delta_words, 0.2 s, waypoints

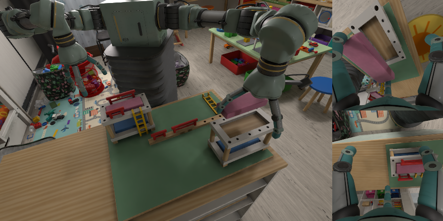R -352 344 559, 0 100 0, 97 0 -25, 142, tips 0 -82 147, 71 41 147, -71 41 147. L 221 378 358, -2 100 4, 34 4 -94, 142, tips 0 90 140, 83 -46 138, -83 -46 138. Base. Camera 611, -7 69 72, 100 10 0

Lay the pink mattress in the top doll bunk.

R right 0 tipaway 0 L right 19 down 41 near 21 tipright 1t500500500i495501502m505501502 B500500500
